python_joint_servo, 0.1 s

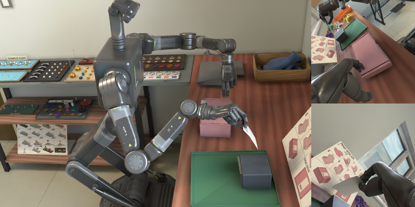R joints 23 35 -15 123 -13 -61 32, 562 -307 214, 71 -31 -63, 67 4 74, 0, tips 15 40 124, 24 50 126, 7 52 125, -10 42 57, -22 41 51. L joints 76 39 -68 90 92 -81 -40, 492 143 121, 1 20 -98, -5 98 20, 70, tips 15 -4 125, 24 -89 125, 6 -89 126, -10 -40 66, -21 -39 59. Torso joints 270. Base. Camera 488 -1522 1083, -18 83 -52, 98 15 -10
right.servo_j([0.403, 0.608, -0.264, 2.150, -0.235, -1.058, 0.566])
right.gripper.move(0.000)
right.move_thumb(0.015, 0.040, 0.124)
right.move_index(0.024, 0.050, 0.126)
right.move_middle(0.007, 0.052, 0.125)
right.move_ring(-0.010, 0.042, 0.057)
right.move_little(-0.022, 0.041, 0.051)
left.servo_j([1.335, 0.675, -1.179, 1.577, 1.605, -1.417, -0.692])
left.gripper.move(0.070)
left.move_thumb(0.015, -0.004, 0.125)
left.move_index(0.024, -0.089, 0.125)
left.move_middle(0.006, -0.089, 0.126)
left.move_ring(-0.010, -0.040, 0.066)
left.move_little(-0.021, -0.039, 0.059)
torso.move(0.270)
base.move(0.000, 0.000, 0.000)

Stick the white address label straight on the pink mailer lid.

right.servo_j([0.437, 0.479, -0.374, 2.225, -0.382, -1.206, 0.545])
right.move_thumb(0.016, 0.046, 0.122)
right.move_index(0.023, 0.047, 0.124)
right.move_middle(0.006, 0.048, 0.123)
right.move_ring(-0.010, 0.041, 0.056)
right.move_little(-0.021, 0.041, 0.052)
left.move_index(0.024, -0.090, 0.125)
left.move_middle(0.006, -0.089, 0.125)
left.move_little(-0.021, -0.040, 0.059)
